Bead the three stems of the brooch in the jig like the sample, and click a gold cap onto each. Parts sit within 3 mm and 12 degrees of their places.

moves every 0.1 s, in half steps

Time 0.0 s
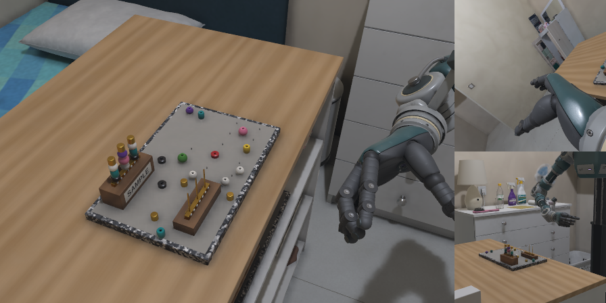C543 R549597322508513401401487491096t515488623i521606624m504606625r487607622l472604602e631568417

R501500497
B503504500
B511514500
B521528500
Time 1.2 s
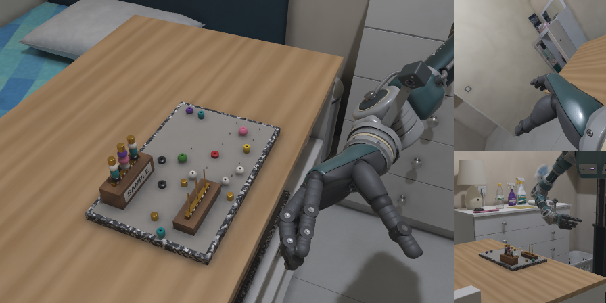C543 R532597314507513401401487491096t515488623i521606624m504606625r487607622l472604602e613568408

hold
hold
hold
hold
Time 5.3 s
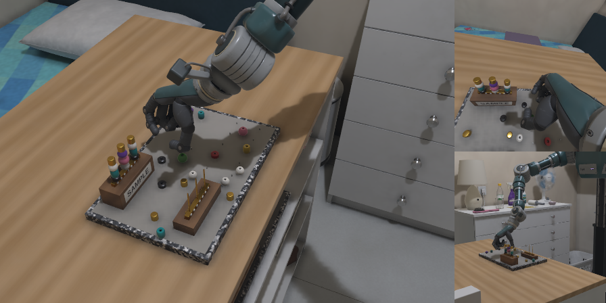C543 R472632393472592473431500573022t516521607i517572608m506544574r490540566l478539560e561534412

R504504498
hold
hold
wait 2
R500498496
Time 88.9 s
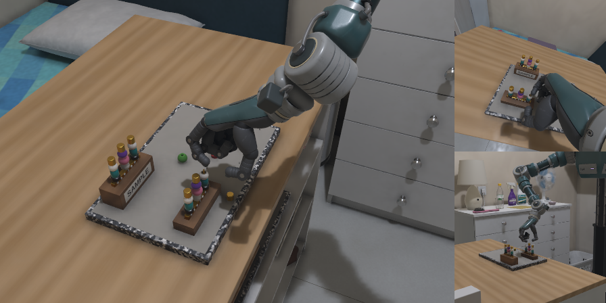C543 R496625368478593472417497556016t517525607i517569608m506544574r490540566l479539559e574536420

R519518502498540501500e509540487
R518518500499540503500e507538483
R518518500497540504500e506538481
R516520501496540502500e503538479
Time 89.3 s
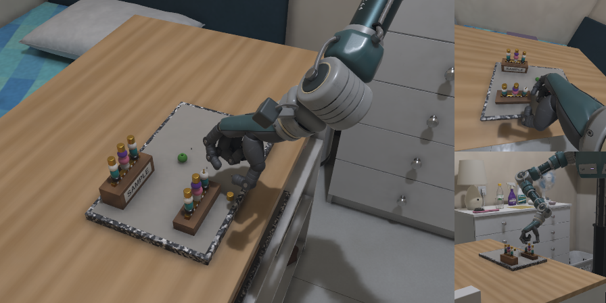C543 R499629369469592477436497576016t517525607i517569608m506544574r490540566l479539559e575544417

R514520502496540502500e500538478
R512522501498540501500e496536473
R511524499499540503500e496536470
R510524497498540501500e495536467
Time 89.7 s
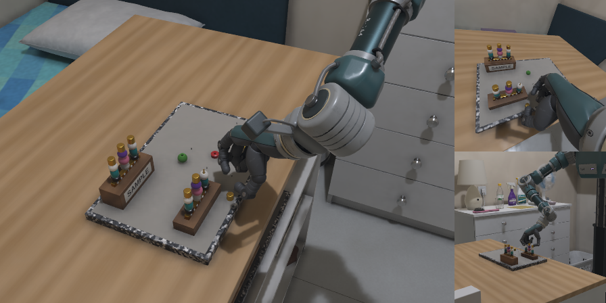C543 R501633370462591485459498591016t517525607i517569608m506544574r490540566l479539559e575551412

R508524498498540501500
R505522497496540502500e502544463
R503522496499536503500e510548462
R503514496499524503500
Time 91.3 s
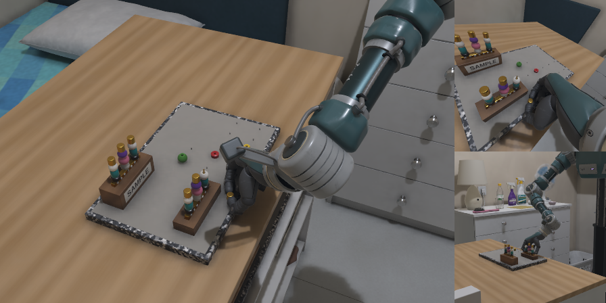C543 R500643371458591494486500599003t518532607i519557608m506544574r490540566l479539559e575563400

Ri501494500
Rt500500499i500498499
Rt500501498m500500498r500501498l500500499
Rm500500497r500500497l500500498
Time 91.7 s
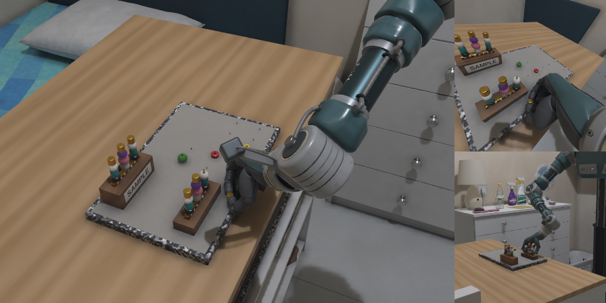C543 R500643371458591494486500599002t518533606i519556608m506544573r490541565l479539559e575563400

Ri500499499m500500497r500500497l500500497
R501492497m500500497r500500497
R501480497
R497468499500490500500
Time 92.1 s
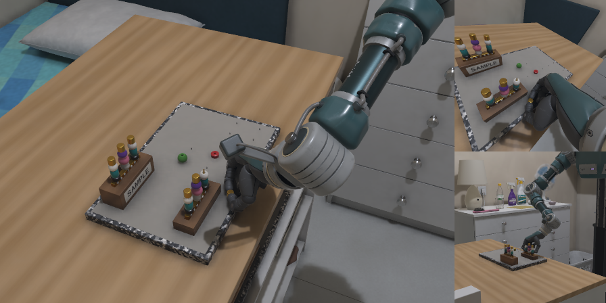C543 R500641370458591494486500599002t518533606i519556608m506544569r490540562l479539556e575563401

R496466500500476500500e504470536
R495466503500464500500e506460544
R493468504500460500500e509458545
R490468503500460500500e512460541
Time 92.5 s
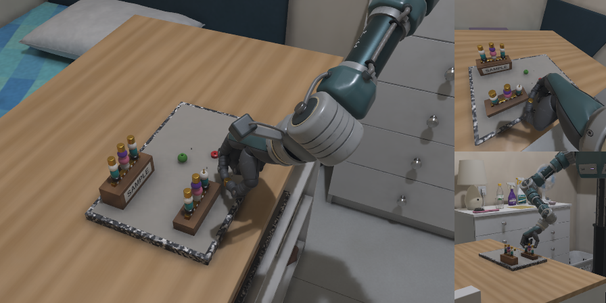C543 R499635371461591484462500593002t518533606i519557608m506544569r490540562l479539556e577556409

R488470504500460500500e511460539
R485472505500460500500e509460536
R481472507500460500500e505458533
R481474507500460500500e504456531
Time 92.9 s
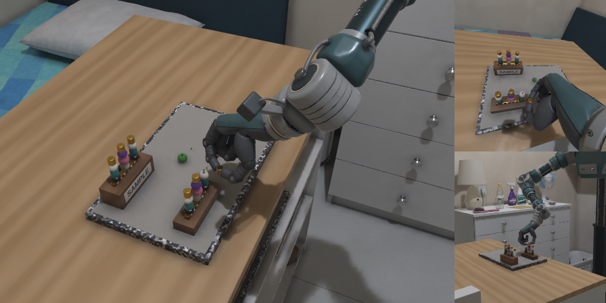C543 R495629372467591475439500579002t518533606i519557608m506544569r490540562l479539556e578548416

R480474505500460500500e503456528
R482478504500462500500e503460523
R483482506501468502500e499468516
R488490504500478500500t500499500i501498498l500501499
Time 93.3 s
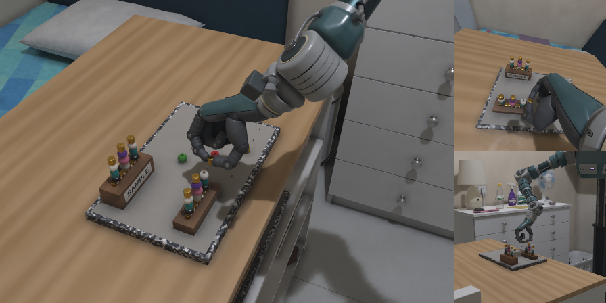C543 R492625373474591468421499562002t518533606i519557608m506544569r490540562l479539556e578540420

R494494501
hold
Rt500502500i500498499r500501500
hold
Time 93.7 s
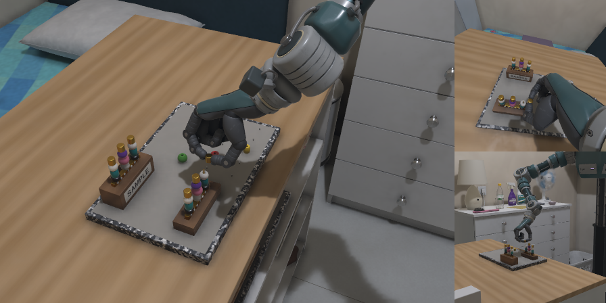C543 R492625374475591467420500560002t518533606i519556607m506544569r490541561l478540555e578539421

hold
R496500491
R491500487
R489500483
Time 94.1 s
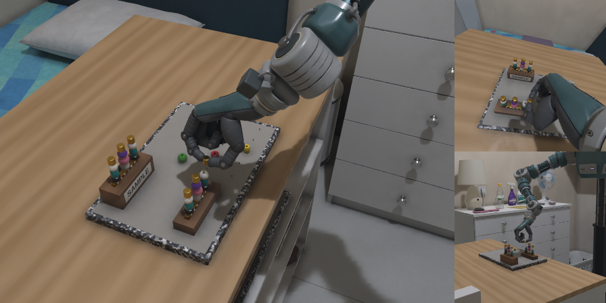C543 R490625372475591467420500560002t518533607i519556608m506544569r490541561l478540555e577539420

R490502485
R495504489
R498506496
R502506499
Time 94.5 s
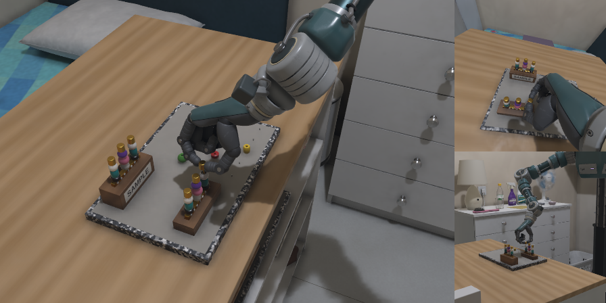C543 R489626371475591467420500560002t518533607i519556608m506544569r490541561l478540555e576540419

R501506497
R502506495
R500506496
R501504497
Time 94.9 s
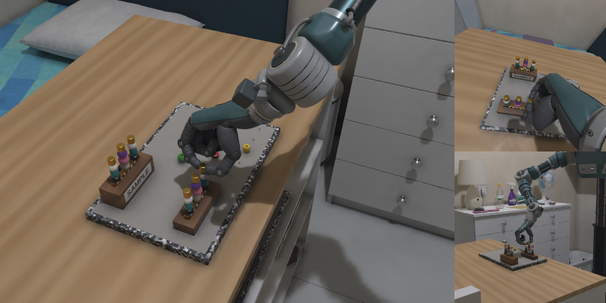C543 R489627371475591467420500560002t518533607i519556608m506544569r490541561l478540555e576541418

hold
hold
R502500499t500500499i500498499
R502502499t500500499i500499500
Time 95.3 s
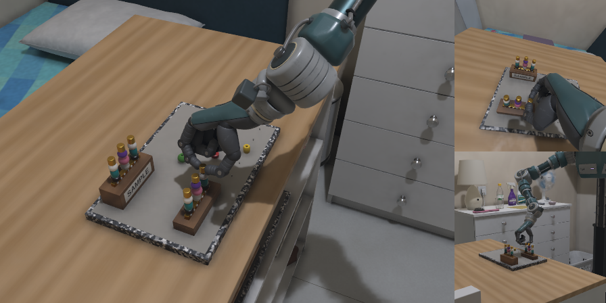C543 R489628371475591467420500560002t518533606i519556608m506544569r490541561l478540555e576542418

Rt500499500i500501500
R501500497i500502500
R501498497t500498501i500502500
R501496497501498502500t500497501i500503500
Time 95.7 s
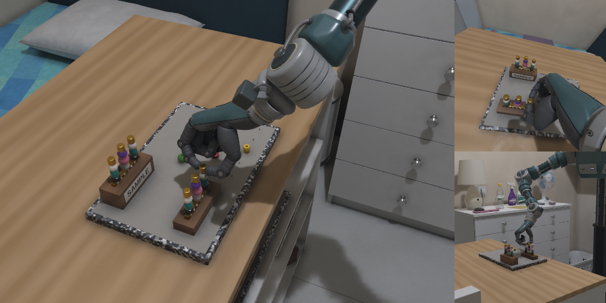C543 R490628371475591467420500560005t518531607i519559608m506544569r490541561l478540555e576542418

R501492497502486504500t500494500i499507500m500500501r500500501l500500501
R501490497504472507500t499493500i498509500m500500503r500500502l500500502e506484513
R498488496505464511500t499496500i499507500m500500504e507480514
R497488495505462511500t499499500r500500502l500500502
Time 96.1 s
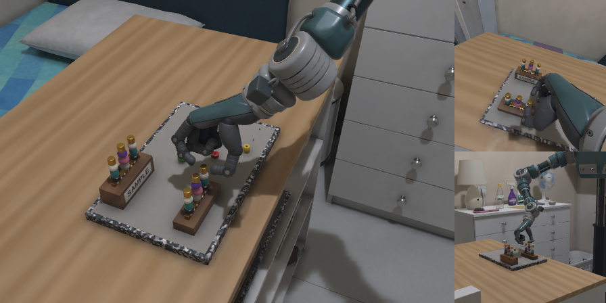C543 R489626371476591465410494544016t517525607i517568608m506544572r490541563l478540557e577539420

R496488493505462511500m500500502r500500502
R497490490504464509500
R496492488504464509500r500499501l500499501
R494492487504462512500r500499501
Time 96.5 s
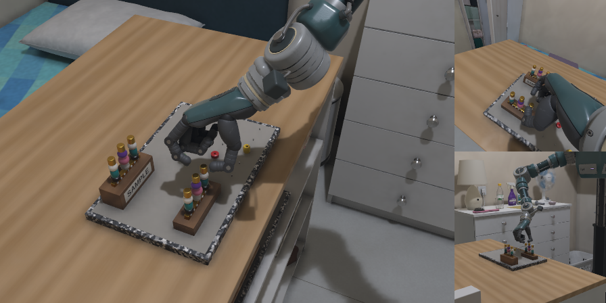C543 R488624369480590462403487519016t517525607i517568608m506544574r490541565l478540559e578537421

R495492489504462512500
R496492488505464511500l501500501
R496490488505464511500
R496490487505462511500
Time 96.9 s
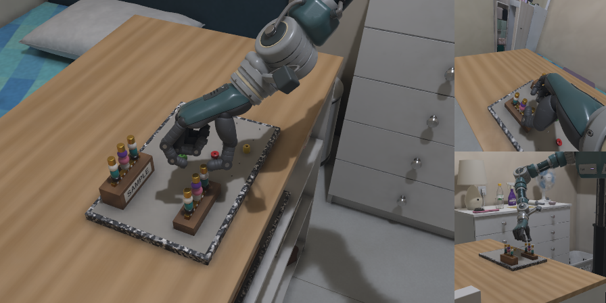C543 R488623367483590460402479493016t517525607i517568608m506544574r490540566l479539559e578537421

R496492488504462509500
R496490487504462509500
R496490488504464509500
R496490487505464511500
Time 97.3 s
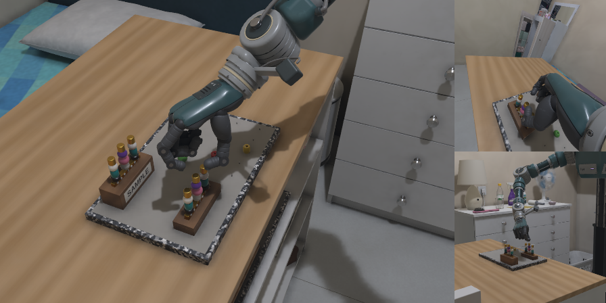C543 R487621365488591460409474468016t517525607i517568608m506544574r490540566l479539560e576537420

R496492487505464511500e492516488
R496492487505462511500e488516486
R496492488504462509500e483512484
R496490487503462510500e478506482
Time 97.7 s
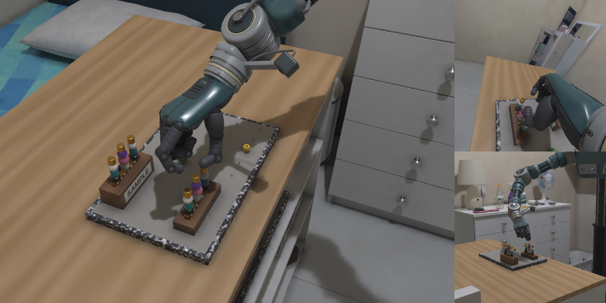C543 R486620363492591460423469445016t517525607i517568608m506544574r490540566l479539560e573540418

R496492487504464509500
R496490487505464511500
R496490488505464511500
R496492487505462511500
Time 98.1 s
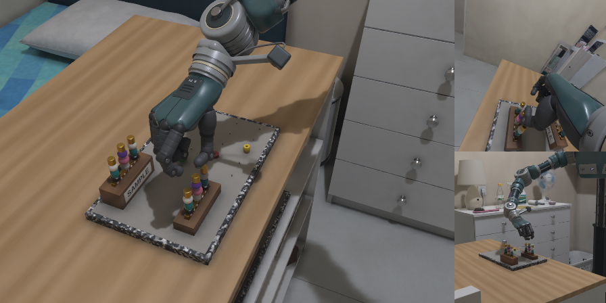C543 R485618361495592462441466426016t517525607i517568608m506544574r490540566l479539560e568540414

R496492487505462511500
R496492487504466509500
R498494492503478505500
R500496496
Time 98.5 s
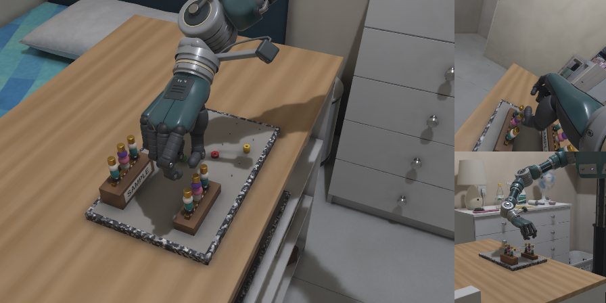C543 R484617359497593463459465415016t517525607i517568608m506544574r490540566l479539560e562540410

hold
hold
hold
Rt504502501i499504502m500500502
Rt525515502i499517509m499499515r500499505l500499501
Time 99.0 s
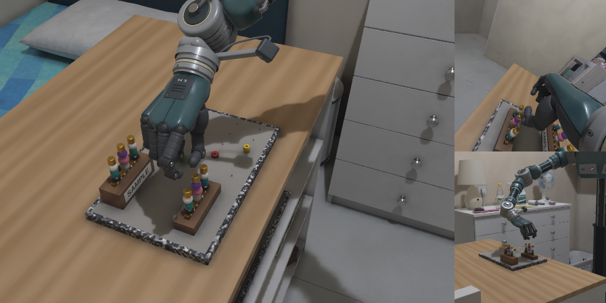C543 R484617360497593463459465416016t518526607i517569608m506544574r490540566l479539560e562540410

Rt543533495i501544507m498528545r498509535l499500516
Rt544550482i506561492m497581543r494551554l493521540
Rt522557470i510553481m499601513r493595531l482564536
Rt495550468m500575486r495588500l480579509
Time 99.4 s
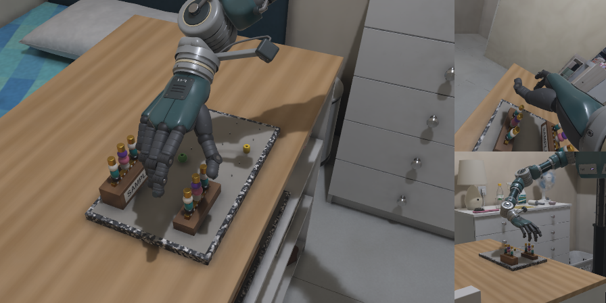C543 R484617360497593463459465416035t570575593i522632607m503617624r485590622l472562601e562540410

Rt488529480i505511491m501532482l488556489
Rt493510491i500499501m501507494l498520488
Rt498493506i494477519m500479513r500494504l501502498
Rt494478514i491445529m499431515r502451516l502483509
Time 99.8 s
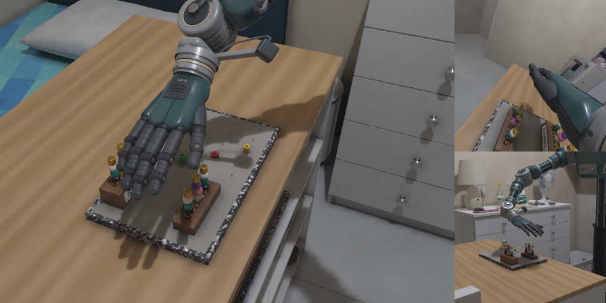C543 R484617360497593463459465416023t559601575i524636605m504642612r483636606l460617591e562540410

Rt483464514i492420522m501404481r505412493l510442508
Rt471456503i497434508m502425454r506419460l516426479
Rt472465494i500462498m503467456r505456447l513446462
Rt481477495i501488498l509480465
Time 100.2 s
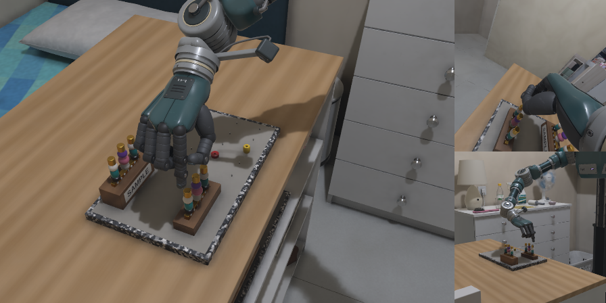C543 R484617360497593463459465416000t532556585i517555627m506544581r490541578l475540577e562540410

Rt490489498m500499493
Rt496498498i500497499m500500497l501500494
R501502497t497498499i500496499l500501496
R503506496t499499498i500496499
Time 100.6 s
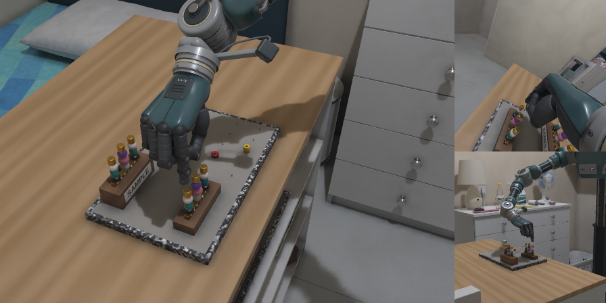C543 R484617360497593463459465416000t522545582i517550625m506543574r490540567l477538561e562540410

R503512496
R501516497
R501516497
R502512495
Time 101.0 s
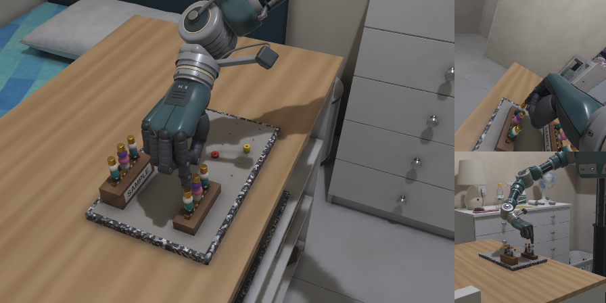C543 R484620359497593463459465416000t521545581i517548625m506543574r490540567l477539560e562542408

R501510497
R501512497
R501518497
R503524496
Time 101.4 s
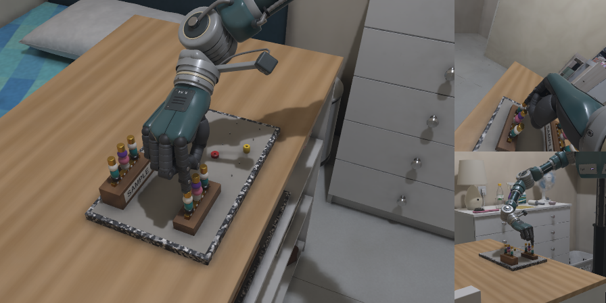C543 R484622359497593463459465416000t521545581i517548625m506543574r490540567l477539560e561544407

R504528498
R504532500
R504534500
Ri500501500
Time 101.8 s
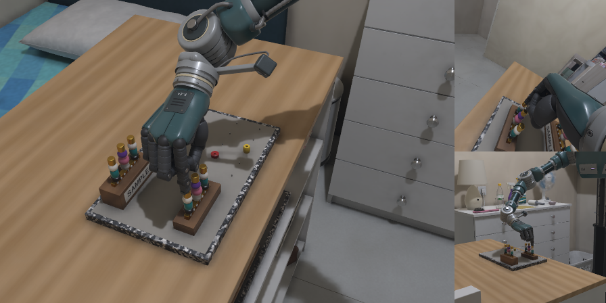C543 R484622359497592462459464416000t521545581i517547624m506543574r490540567l477539560e560545405

hold
hold
R509518500i499504501
R509504500i499505502
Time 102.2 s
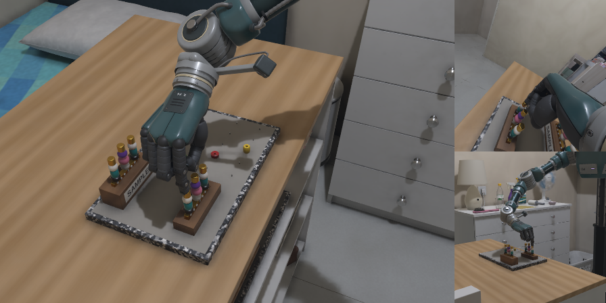C543 R484622359497593462459464416000t521545581i517549624m506543574r490540567l477539560e560545405

R506494499i499505502
R505486497i500498500
R507480501i500498499
R510478511i501496499
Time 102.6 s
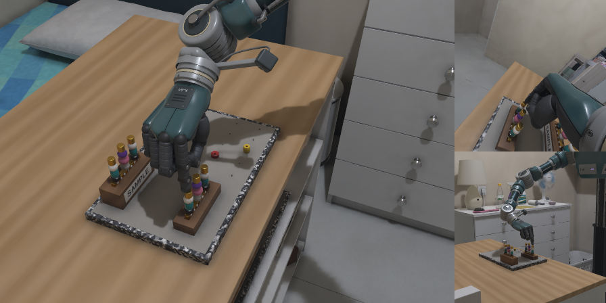C543 R485620360498593463459465416000t521545581i517549625m506543574r490540567l477539560e562542408

R513484522
R516494528i500499500
R513498522
R508502512
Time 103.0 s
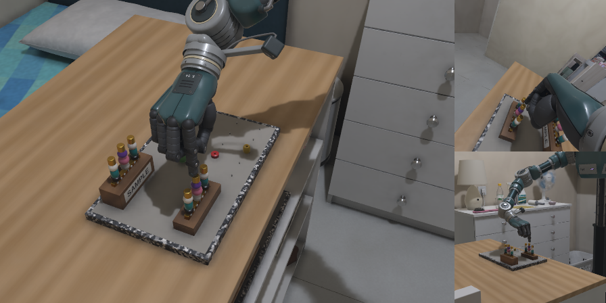C543 R487619365497593463459466416000t521544581i517548625m506543574r490540567l477539560e565541411

R505504502
R502508499
R501512497
R501516497
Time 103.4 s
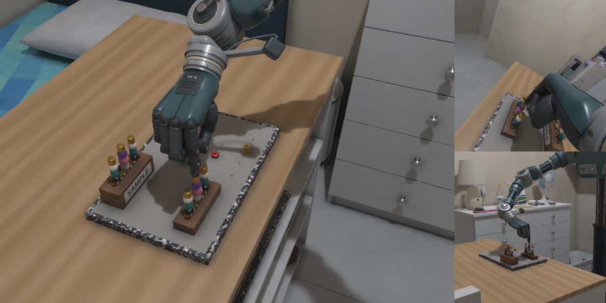C543 R487620366497593463459465416000t521544581i517548625m506543574r490540567l477539560e565542411

R503520496
R503526496
R504530498
R504532500
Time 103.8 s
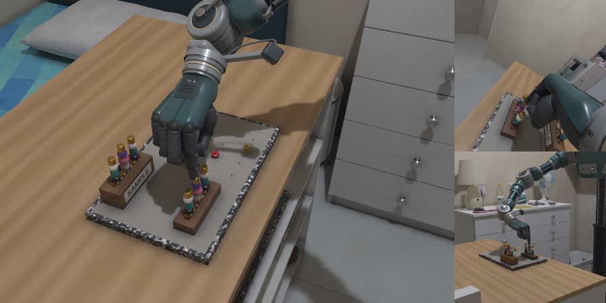C543 R487621365497593462459464416000t521544581i517548625m506543574r490540567l477539560e564543409

hold
hold
hold
R510520497
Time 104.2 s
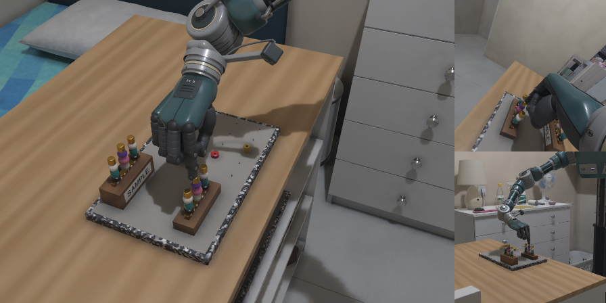C543 R486621366497592462459464416000t521544581i517548625m506543574r490540567l477539560e563544408

R510510497
R510504497i500498499
R508500498
R507498496
